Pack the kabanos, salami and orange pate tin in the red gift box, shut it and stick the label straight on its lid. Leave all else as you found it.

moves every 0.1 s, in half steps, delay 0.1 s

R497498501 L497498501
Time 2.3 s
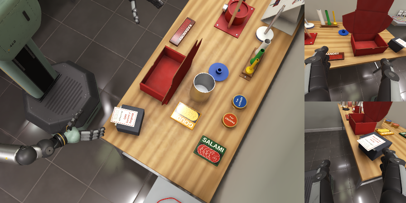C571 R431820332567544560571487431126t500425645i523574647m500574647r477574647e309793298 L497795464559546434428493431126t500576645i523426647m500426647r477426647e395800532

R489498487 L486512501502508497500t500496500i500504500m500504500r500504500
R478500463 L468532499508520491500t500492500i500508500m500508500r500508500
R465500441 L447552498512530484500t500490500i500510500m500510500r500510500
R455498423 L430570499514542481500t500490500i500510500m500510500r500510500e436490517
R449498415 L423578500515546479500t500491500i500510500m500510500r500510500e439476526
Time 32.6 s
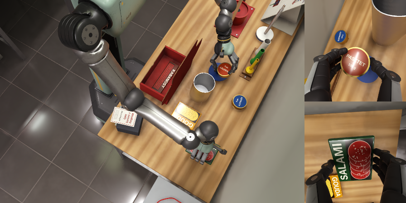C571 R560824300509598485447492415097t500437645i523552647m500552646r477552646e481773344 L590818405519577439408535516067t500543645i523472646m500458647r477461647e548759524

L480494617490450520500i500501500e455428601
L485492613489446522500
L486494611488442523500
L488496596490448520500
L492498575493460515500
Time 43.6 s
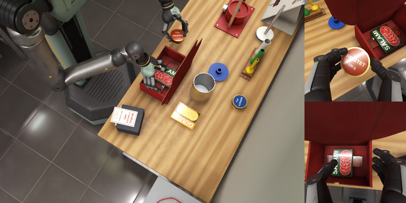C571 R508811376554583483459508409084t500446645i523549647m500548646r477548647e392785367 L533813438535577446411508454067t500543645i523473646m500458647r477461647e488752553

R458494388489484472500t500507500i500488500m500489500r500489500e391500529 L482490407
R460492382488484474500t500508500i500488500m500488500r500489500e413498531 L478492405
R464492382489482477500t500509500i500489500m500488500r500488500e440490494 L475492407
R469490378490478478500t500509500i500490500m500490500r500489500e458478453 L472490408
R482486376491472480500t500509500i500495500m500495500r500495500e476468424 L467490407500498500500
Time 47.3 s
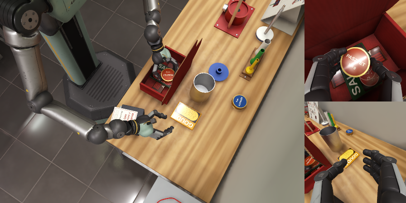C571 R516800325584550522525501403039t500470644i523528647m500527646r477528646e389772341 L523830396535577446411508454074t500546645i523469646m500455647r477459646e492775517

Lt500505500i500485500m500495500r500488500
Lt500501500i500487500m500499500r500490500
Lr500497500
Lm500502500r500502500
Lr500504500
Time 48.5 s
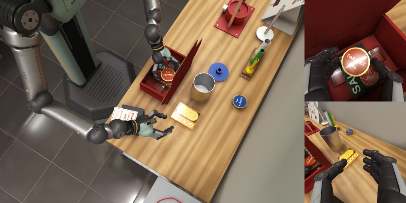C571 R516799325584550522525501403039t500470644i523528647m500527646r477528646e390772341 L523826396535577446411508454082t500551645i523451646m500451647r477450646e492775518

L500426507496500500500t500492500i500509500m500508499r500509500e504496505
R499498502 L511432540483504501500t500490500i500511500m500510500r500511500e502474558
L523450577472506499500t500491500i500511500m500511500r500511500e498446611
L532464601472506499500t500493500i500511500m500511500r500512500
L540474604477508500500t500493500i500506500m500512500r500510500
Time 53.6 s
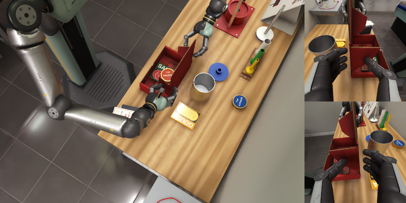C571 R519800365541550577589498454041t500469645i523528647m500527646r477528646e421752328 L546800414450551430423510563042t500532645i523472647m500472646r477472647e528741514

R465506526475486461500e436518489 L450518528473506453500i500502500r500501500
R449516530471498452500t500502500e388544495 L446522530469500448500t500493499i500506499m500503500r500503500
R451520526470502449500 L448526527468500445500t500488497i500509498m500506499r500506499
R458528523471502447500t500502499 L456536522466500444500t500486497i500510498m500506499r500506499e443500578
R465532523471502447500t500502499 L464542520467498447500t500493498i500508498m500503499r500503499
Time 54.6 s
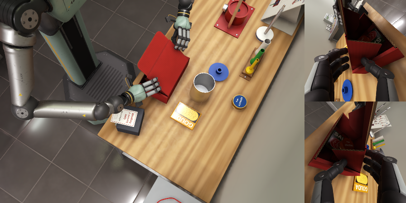C571 R502813375568546557561422490039t500471645i523530647m500528646r477528646e381762330 L535811427482541410459580544029t500524644i523476646m500477646r477478646e508741547

L505422538500482504500t500505501i500495501m500495501r500495500
R495500501499500502500i500496499 L486396531501478505500r500495500
R495500501i500495499 L476382528501474505500
L468390502501478505500t500502500i500499500m500499500
Ri500494499 L461406472501486503500
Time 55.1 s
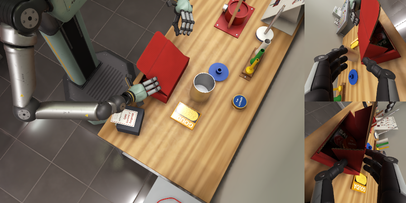C571 R502813375564551558564423497039t500471645i523531647m500528646r477528646e382761329 L534788436497541409448577537038t500528645i523472647m500472647r477472646e504715561

L456430438499492502500
Rt500500501i500493499 L445454413
Ri500493499 L441476401
Ri500492499 L437488396500500500500e517620442
L435496395e518618424
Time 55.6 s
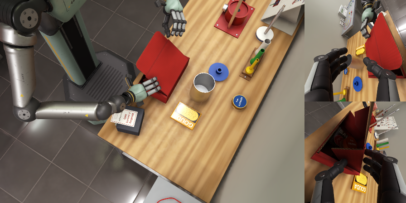C571 R502813375564551558564423497039t500471645i523530647m500528646r477528646e382761329 L520774416501541409445576534039t500530645i523472647m500472647r477472646e507732554

L438498399
Rt500500499i500493499 L435500407
L438504418
L447504433
Rt500501499 L458504446
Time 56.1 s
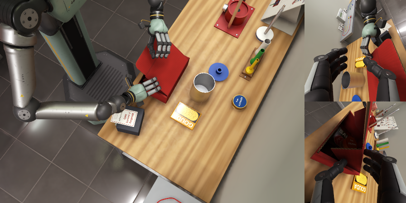C571 R502813375564551558564423497040t500470645i523528647m500528646r477528646e382761329 L504774391501541409445577534039t500530645i523472647m500472647r477472646e508757531

L475502468
L489500491
hold
Ri500493498
L499498502
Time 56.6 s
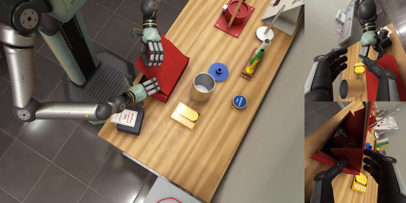C571 R502813375564551558564423497040t500470645i523528647m500528646r477528646e382761329 L500775385502541409445577534039t500530645i523472647m500472647r477472646e507760527

Rt500502500
L493506503
L480520514500496500500
R497494498502500501500t500498500i500498498m500504500r500504500 L469534521500494500500
R490484489506502501500t500495500i500501499m500506500r500506500 L463538522499494497500
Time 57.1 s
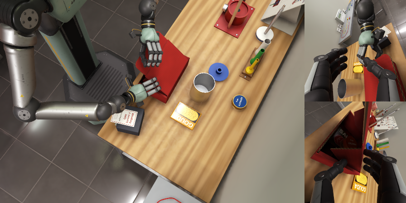C571 R501813375564551558565424496041t500470645i523527646m500528646r477528646e382761329 L496779387503541409444576533039t500530645i523472647m500472647r477472646e502763529

R483468478513506501500t500494500i500503499 L463536522495496492500
R474446458524510503500t500494500i500505500 L463536522492498483500
R480450448527512514500t500497500i500505501 L467534520489500477500
R506488452517510534500t500499500i500504501 L468536518487500476500
R531528460506506551500 L471538517487500476500
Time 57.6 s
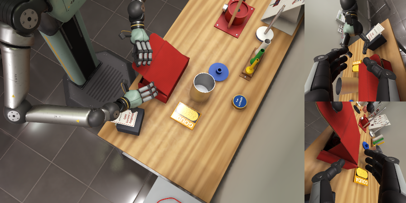C571 R498805364562549561573435479051t500464645i523532646m500533646r477533646e380756325 L487788392510533406456586525039t500529645i523472647m500472647r477472646e487767537

R542544465501504559500 L473540517487500476500
R542544465498504560500 L476540516487500476500
R540544468500504558500e645466497 L478538517487500478500t500501501e468508506
R538542472499504556500e652448504 L477538514487500478500e475508503
R532540478499502548500e642442517 L481538512489500479500e478510498
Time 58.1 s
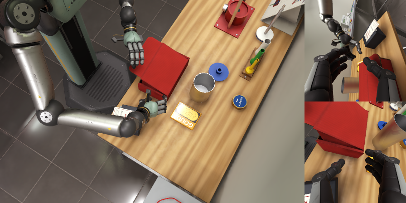C571 R508818355531574560595482474051t500464645i523533646m500533646r477533646e416749323 L482799396516518403475596514040t500530645i523472647m500472647r477472646e476770540

R530538485498502541500e636444534 L482538510490500482500e478510494
R529540513497502524500e600468540 L485540509488500481500
R525542543 L483540508487500478500
R506538548 L483536508485500470500
R494524536 L480532509479500461500
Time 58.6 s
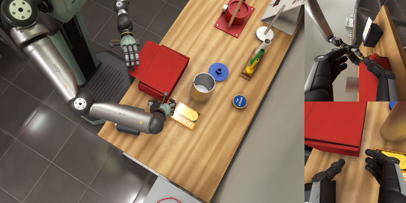C571 R515829360516578560596500473051t500464645i523533646m500533646r477533646e437744331 L478809398519503402495600503040t500530645i523472647m500472647r477472646e470773538

R491512518 L483532508477502458500t500500499
R494504506500502500500 L487530506476502455500
L491530504476500455500
L493532503476500455500
R499498502 L496534502474500454500t500503500
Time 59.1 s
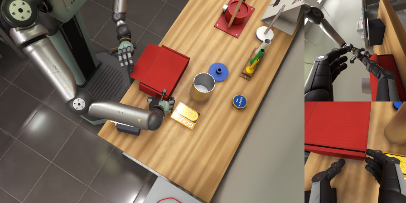C571 R514831362517579560596500472051t500464645i523534646m500533646r477533646e435746331 L474817400514474404535592481037t500527644i523472647m500472647r477472646e466780528

L497530501474502454500
L498512499480502464500t500504501
Ri500497500 L504490498487500476500t500504501
Ri500495500 L509474496490500482500t500504501
Ri500493500m500497500 L511464493493500489500t500504501
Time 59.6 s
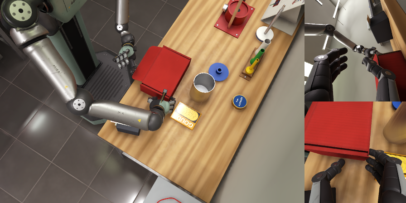C571 R515831362518579559596500472054t500464645i523540647m500536647r477533646e435746331 L473819401504457410559573467038t500529645i523472647m500472647r477472646e466784518

Ri500490499 L518456490495500492500
Ri500487499m500496500 L524450487
Ri500485499 L531450484
Ri500483498m500495499 L532458482498502499500t500504500
Ri500482498 L534466479503502507500
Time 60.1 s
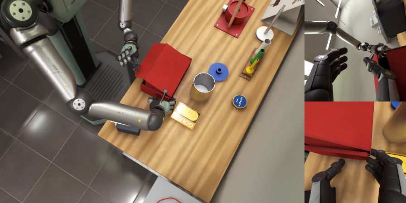C571 R515831362518579559596500471053t500464645i523540647m500535647r477533646e435746331 L478808398503455411561571466039t500530645i523472647m500472647r477472646e472781521

Ri500483498m500495500 L538470476508502517500
Ri500485498 L540476477515500530500
Ri500487498m500501500 L539482479518500539500e518486520
L535484481524500545500
Ri500491498 L532486482528500550500t500501500
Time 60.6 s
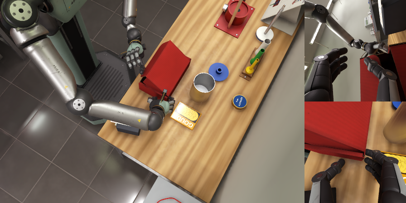C571 R514831362517579559596500472050t500464645i523530646m500532646r477533646e435746331 L488803392513472405538590479041t500531645i523472647m500472647r477472646e477778527

Ri500493498m500502500 L524488487529500553500t500501501
L522488490527500552500
Ri500494499 L520488491529498553500
Ri500495499 L520490491529498553500
L520498491529498553500t500504501
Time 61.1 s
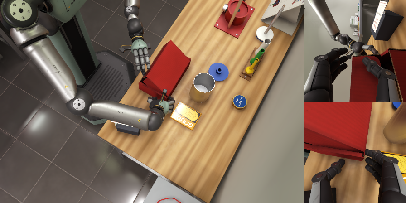C571 R514831362517579559596500472051t500464645i523530646m500534646r477533646e435746331 L493801389518507402490599505038t500528645i523472647m500472647r477472646e481773533

Ri500496499 L521506489528500550500
R498498503500498500500 L521514489526500549500t500504501e546488486
Ri500497500 L521522489526500549500t500504501e550488479
L517526492526500546500e549490474
Ri500498500 L514528492526498546500e546490472
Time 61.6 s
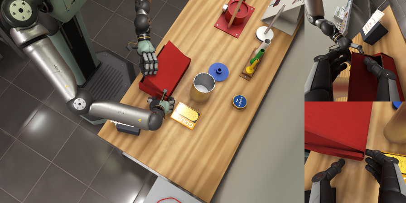C571 R514831362517579559596501472052t500464645i523531646m500534646r477533646e436746332 L497806387507538408448580529042t500532645i523472647m500472647r477472646e492770530

L507530497523498540500
R495498504i500498500 L503530499520500533500t500499500
L498530503517500527500
Ri500498500 L492526505513500522500t500497500
L485524509t500496499
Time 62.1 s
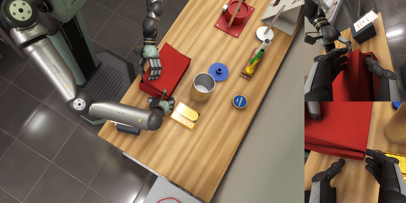C571 R514831362517579559596500472052t500464645i523533647m500534646r477533646e435746331 L497814387493553416427555541045t500535646i523472647m500472647r477469647e498769525

L476522513t500494499r500504500
L469522516501500498500t500493499r500506500
L468520518498500496500t500496499
Ri500499499 L472522516496500495500t500499500r500508499
L478524513497500493500
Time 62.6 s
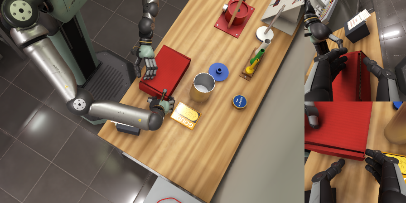C571 R514831362517579560596500472052t500464645i523532647m500534646r477533646e435746331 L491820390494553415428557540039t500529645i523472647m500472647r477469647e493770528

Ri500499500 L486524508499500495500r500508499
Ri500499500 L491524506498500496500r500507499
L495516504
Ri500499500 L496514502
Ri500499500 Lr500511498
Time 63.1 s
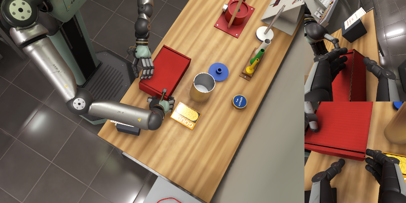C571 R514831362517579559596500472052t500464645i523533646m500534646r477533646e436746332 L489823392497550414431561538039t500529645i523472647m500472647r477468647e489771529

Ri500499500 L500510500503500502500
Lr500513498
R498498499 L499508502r500513498
R498488485 L499490502r500514498
R495474466499500497500t500501500i500500501m500499500r500499500 L502468501503502507500t500498500i500502500m500502500r500507499
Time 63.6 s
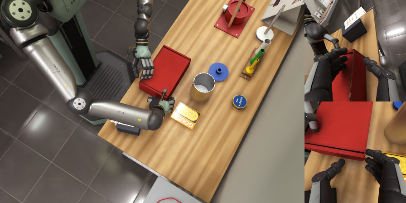C571 R514830361517579560596500473052t500464645i523533646m500534646r477533646e436745331 L489822392497551414431561539039t500529645i523472647m500472647r477471647e490771530

R478464456504502486500t500505500i500501500m500495500r500496500 L518452504505512522500t500495500i500505500m500505500r500500499
R453458455509502470500t500508500m500492500r500492500 L540450515510524541500t500491500i500508500m500509500r500493501
R421464464510502461500t500511500m500490500r500490500e341532450 L566458533515528549500t500489500i500510500m500511500
R401468474506504459500t500503500i500497500m500499500r500499500 L586464548519528549500t500488500i500512500m500511500e595438467
R388472481501506461500i500499500m500500501r500500501 L597468557521526546500t500497499i500502499m500502499r500503499
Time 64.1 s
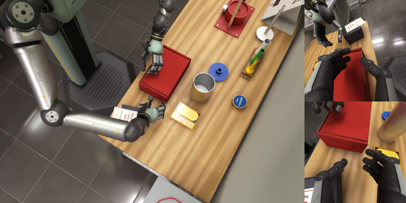C571 R500821351537569562593477470035t500473645i523533647m500525646r477525646e404749320 L501812398464554424425532558018t500519645i523483647m500483647r477470647e508760526

R379472483499506460500t500501500i500496500m500498500r500498500 L607468563524522545500t500488495i500506497m500506497r500512498
R382480482496504460500t500504500i500494500m500495500r500495500 L601472564528514543500t500498500i500503500m500503500r500503500
R383486477492502460500i500491500m500495500r500494500 L601472564535506538500t500497501m500503501r500503501e573432434
R383492477487502459500t500504500i500495500 L599474565540488527500i500502501m500502501r500503501e561420469
R381498476485500460500i500495500m500498500r500498500 L599472568541470513500t500499501i500502500r500508500e538426511
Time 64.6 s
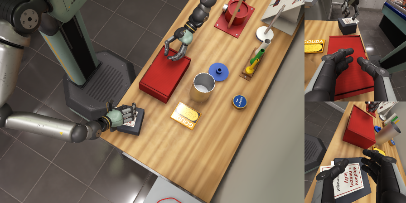C571 R468816346562555556577443471029t500475645i523525647m500522647r477522647e359736318 L528805415440556442425486565007t500513645i523488647m500488647r477477647e527742514

R380504478484500462500t500506499i500497499m500496499r500496499 L581478563536462503500i500502500r500510500e515444540
R379512480479498461500t500517494i500491497m500490497r500491497 L563482550529462499500t500498499i500501500m500501500r500505500e500462547
R409518484476496462500t500500501i500498500m500501500r500501500 L534490528517476499500t500486494i500507498m500508498r500505498
R442522488476496462500m500503501 L515496509505490499500t500499500i500501500m500501500r500502500
R474518493485498474500t500492503 L503500499t500503501r500504500
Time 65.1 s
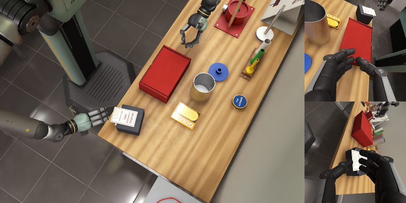C571 R443818341577541549553416487020t500481644i523520646m500519646r477519646e346722319 L542802426454567442412474539000t500507643i523492646m500492646r477486646e528734522

Rt500496501 Li500497501m500498501
Lt500503501
R498498503
hold
hold
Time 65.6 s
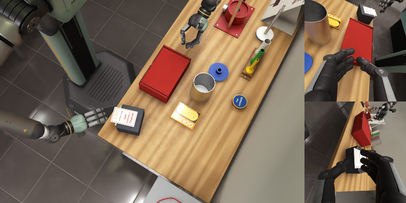C571 R442819341579539548549414489025t500478645i523521646m500520647r477521647e346723320 L543802426454567442412474539004t500512645i523490646m500490647r477489646e528734523

R510508504
R521518504
R532526505
R535528505
R535520507
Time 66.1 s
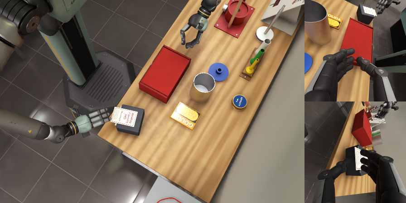C571 R449824341579538548549414489025t500478645i523521646m500520647r477521647e348731322 L542802425454567442412474539004t500512645i523490646m500490647r477489646e528734523

R534510506500498500500
R530502504
R527498505500500500500
R516498505
hold
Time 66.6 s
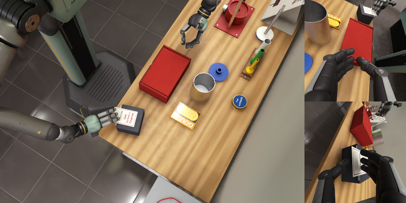C571 R456826342578538549549414489025t500478645i523521646m500520647r477521647e351737323 L543802425454567442412474539004t500512645i523490646m500490647r477489646e528734523

hold
Rt500502500i500499500m500498500r500498500
Rt500505500i500496500m500495500r500495500
Rt500505500
Rt500505500i500496500m500495500r500495500
Rt500505500i500496500m500495500r500495500
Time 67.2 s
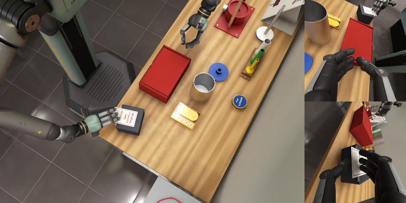C571 R456826342578538549549414489016t500482645i523517646m500516647r477516647e351737323 L542802425454567442412474539004t500512645i523490646m500490647r477489646e528734523

Rt500505500i500496500m500495500r500495500
Rt500505500i500496500m500495500r500499500
Rt500505500i500495500m500495500r500501500
Rt500505500m500495500
Rt500505500i500495500m500495500
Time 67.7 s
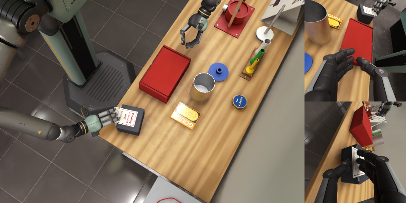C571 R456826342578538549549414489002t500489645i523511646m500509647r477516647e351737323 L542802425454567442412474539004t500512645i523490646m500490647r477489646e528734523

Rt500506500i500495500m500495500
Ri500495500m500499499
Rt500502499i500498500m500497499r500498499
Rt500504498m500494498r500496499
Rt500507496i500499499m500492497r500495498
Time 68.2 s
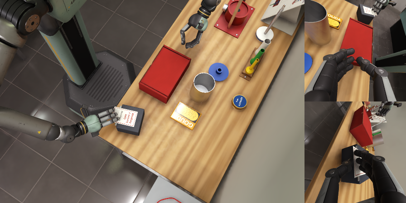C571 R456826342578538549549414489000t500491646i523506647m500508648r477515647e351737323 L542802425454567442412474539004t500512645i523490646m500490647r477489646e528734522

Rt500509495i500498498r500494498
Rt500509496m500492497
Rr500496499
Rm500491497
Rt500507497
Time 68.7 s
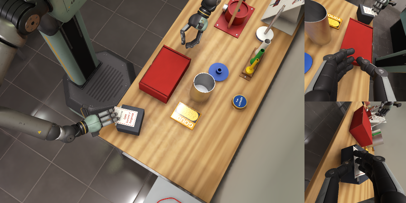C571 R456826342578538549549413489000t500493645i523504645m500508647r477514646e351737323 L542802425454567442412474539004t500512645i523490646m500490647r477489646e528734523

hold
R500498500
R500488500
R498476499
R497464501t500505497m500493497
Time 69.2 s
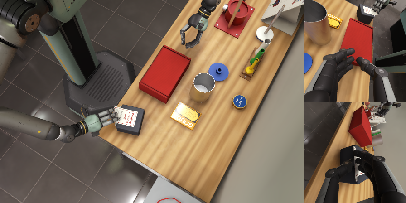C571 R457823342578538549549413489000t500493645i523505645m500507647r477511646e350735322 L543802425454567442412474539004t500512645i523490646m500490647r477489646e528734523

R496454500t500504498
R497450501t500503499i500501501m500494497r500501500
R499450502t500501500i500502501m500495498
R499450502
R498450499
